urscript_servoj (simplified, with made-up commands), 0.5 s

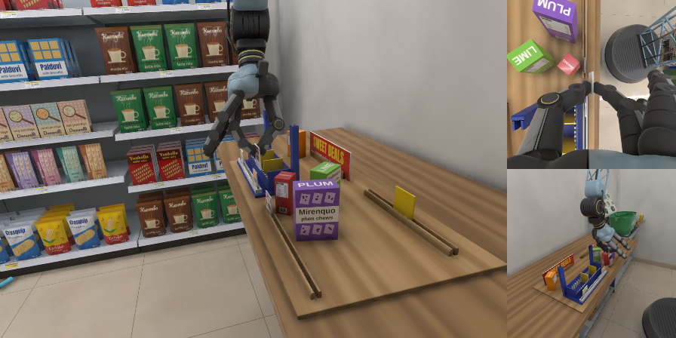R joints -1 74 23 97 121 -49 84, 593 102 951, -22 -37 -90, -94 33 9, 0, tips 0 -11 175, 30 104 173, 0 9 177, -30 103 174. Torso joints 876. Camera 303 -426 1126, 44 83 -36, 87 -49 -7
servoj([-0.0113, 1.2946, 0.4006, 1.6897, 2.1083, -0.8597, 1.4638])
rq_move(255)
set_thumb([0.000, -0.011, 0.175])
set_index([0.030, 0.104, 0.173])
set_middle([0.000, 0.009, 0.177])
set_ring([-0.030, 0.103, 0.174])
set_torso([0.876])

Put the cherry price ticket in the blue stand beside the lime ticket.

servoj([-0.1634, 1.4043, 0.4934, 1.4242, 2.2059, -1.0215, 1.4451])
set_thumb([0.000, 0.007, 0.166])
set_index([0.030, 0.102, 0.173])
set_middle([0.000, -0.021, 0.160])
set_ring([-0.030, 0.108, 0.170])
